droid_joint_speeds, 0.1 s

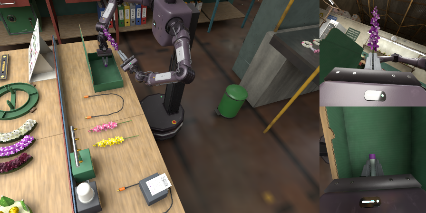R joints 84 39 -114 89 -47 5 -130, 503 -126 34, 5 31 -95, 100 0 5, 13. L joints 39 71 -92 116 53 38 -86, 434 124 312, 43 -78 45, -88 -25 41, 2. Torso joints 833. Base. Camera 680 1289 1187, -29 -57 -76, -93 35 9

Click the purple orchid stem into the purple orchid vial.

[-0.04, -0.04, -0.01, -0.05, 0.03, -0.01, -0.01, 0.73, 0.00, 0.00, 0.00, 0.00, 0.00, 0.00, 0.00, 1.00, 0.000, 0.000, 0.000, 0.00]
